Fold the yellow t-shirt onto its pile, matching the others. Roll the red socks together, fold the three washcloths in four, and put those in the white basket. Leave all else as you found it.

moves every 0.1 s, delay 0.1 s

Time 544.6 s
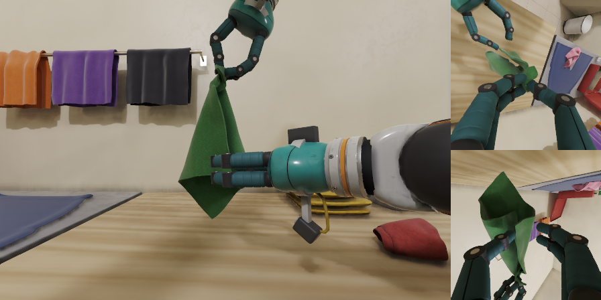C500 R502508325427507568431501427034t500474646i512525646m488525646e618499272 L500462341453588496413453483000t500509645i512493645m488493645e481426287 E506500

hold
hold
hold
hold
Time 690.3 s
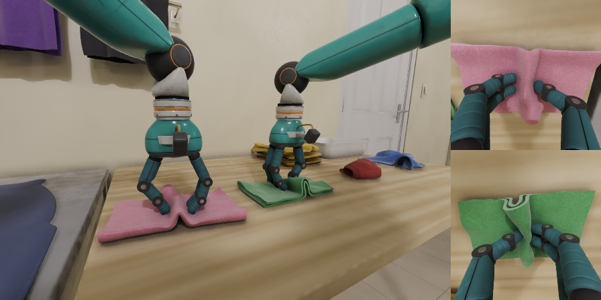C509 R535538360500600501409500458008t500488644i512513645m488513645e594456318 L479537328500600501405500470027t500521644i512477645m488477645e433446279 E477509

Rm500490496 L499502500t500502501i500499501
Lm500499501
Lt500505501i500496501m500497501
Lt500509501i500493501m500493501
Lt500511501i500491501m500491501
Lt500510501i500490501m500491501
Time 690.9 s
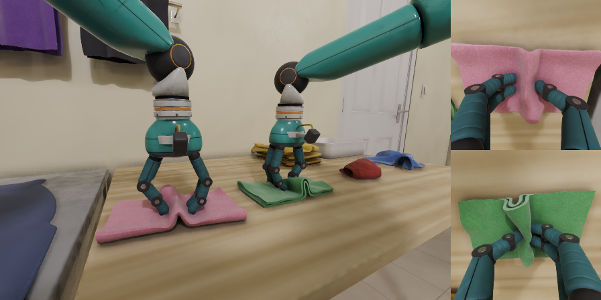C509 R535538360500600501409500458008t500488644i512513645m488513645e594456318 L479537328500600501405500470032t500525644i512476646m488476646e433446279 E477509

Lt500509501i500491501m500491501
Lt500507501i500492501
Li500493501m500494501
Lt500501500i500499500m500499500
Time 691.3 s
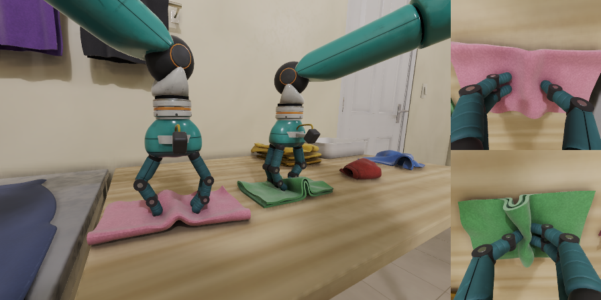C509 R535538360500600501409500458008t500488644i512513645m488513645e594456318 L479537328500600501405500470049t500534645i512468646m488468646e433445279 E477509

Lt500491498i500507499m500507499
Lt500484497i500513498m500512498
Lt500481495i500515497m500515497
L500502500t500484496i500513497m500513497
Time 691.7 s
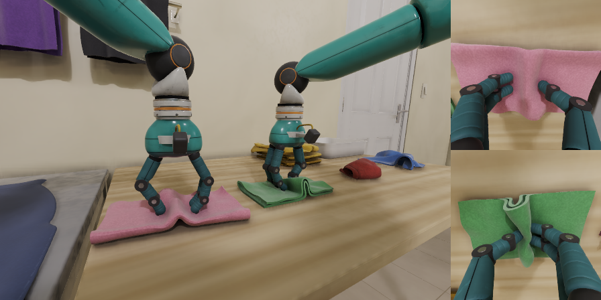C509 R535538360500600501409500458008t500488644i512513645m488513645e594456318 L479537328500600501405500470035t500525644i512474645m488474645e433445279 E477509

Lt500490498i500510499m500510499
L500502500t500498501i500504500m500504500
Lt500502502i500501501m500501501
L500503500t500503503i500500502m500500502
Lt500504503i500499502m500499502
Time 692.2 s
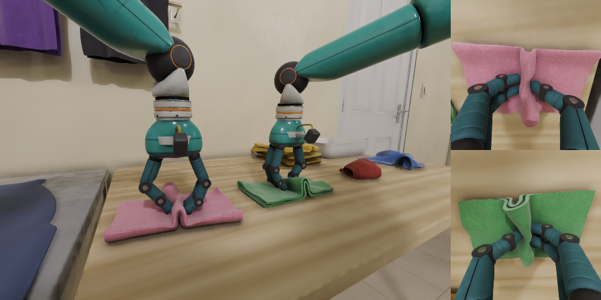C509 R535538360500600501409500458008t500488644i512513645m488513645e594456318 L479538328500600501405500470016t500516642i512483644m488483644e433446279 E477509

hold
L499503500t500505501i500496501m500497501
Lt500507501i500494501m500494501
Lt500508501i500492501m500493501
L500502500t500507502i500492502m500493502
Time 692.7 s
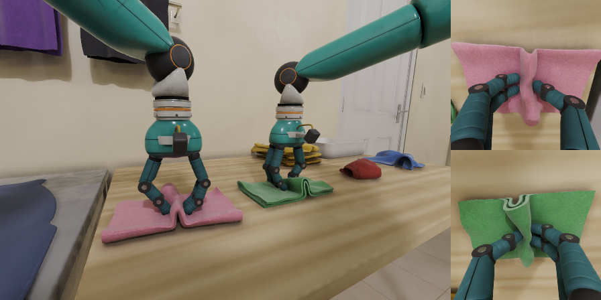C509 R535538360500600501409500458008t500488644i512513645m488513645e594456318 L479537328500600501405500470023t500521644i512481645m488481645e433446279 E477509

Lt500506502i500493502m500493502
Lt500502501i500498501m500498501
Lt500494498i500504499m500504499
Lt500487496i500510498m500510498
Lt500484494i500512496m500512496
